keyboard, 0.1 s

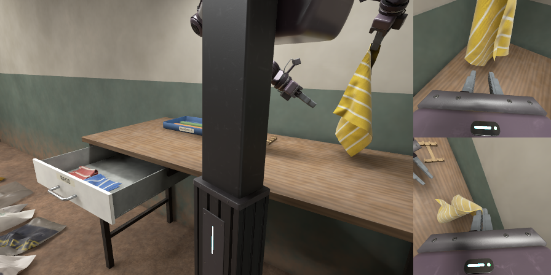R 577 -71 881, 20 76 62, 67 -57 48, 2. L 401 136 930, 81 58 -12, -15 0 -99, 29. Base. Camera 1202, 0 28 96, 100 0 0

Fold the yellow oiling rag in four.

R> x2
